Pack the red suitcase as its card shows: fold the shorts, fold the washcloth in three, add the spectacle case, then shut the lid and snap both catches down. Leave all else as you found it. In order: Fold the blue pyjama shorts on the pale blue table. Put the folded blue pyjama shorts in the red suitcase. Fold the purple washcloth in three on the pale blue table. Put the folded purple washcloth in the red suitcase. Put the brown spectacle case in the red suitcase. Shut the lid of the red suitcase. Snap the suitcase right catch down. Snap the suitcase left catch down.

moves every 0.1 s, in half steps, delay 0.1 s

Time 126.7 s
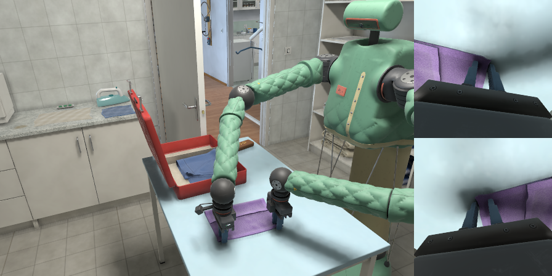C525 R505706464498600505472495596024e536602576 L558706479498600505528506404024e662631405

R500500508 L501502506
R501502506498500500496 L500502508500500500496
R500502508 L500500508
R500502508500500500496 L500502508500500500495
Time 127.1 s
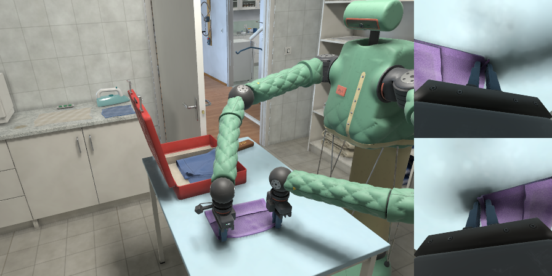C525 R505706465498600504472495596014e535602577 L558706480498600505528506404014e661631406

R498500508 L500502508
R499500506500500500497 L500500508500500500497
R500500508 L500502508
R500502508 L500502508
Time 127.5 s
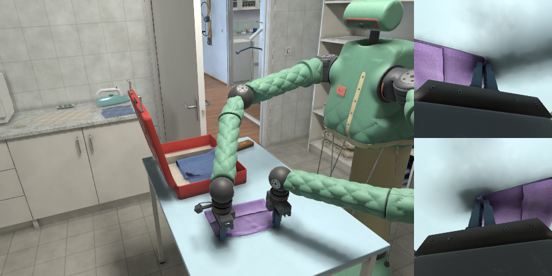C525 R504706465498600505472495596006e535602577 L558706481498600506528506404006e661632406

R500500508 L500500508
R500500508 L500500508
hold
L501502506
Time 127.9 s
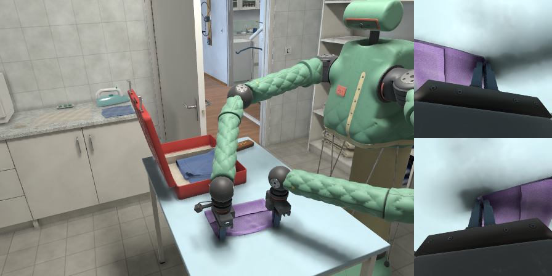C525 R504706466498600505472495596006e534602578 L557706481498600506528506404006e660632406

hold
hold
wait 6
R501498504498500500500 L501496504498500500500
R501492506 L501492506496500499500
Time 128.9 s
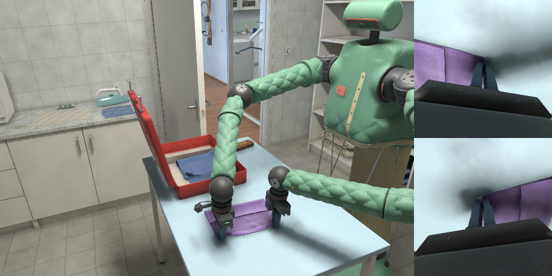C525 R504706466498600505472495596006e534602578 L557706481498600506528506404006e660632406

R498484510496500499500 L500486510496500499490
R498476512492500498490 L500478512495500497500
R497472516490500498500 L497470516491500496500
R498472518491500496500 L496470520489500496500
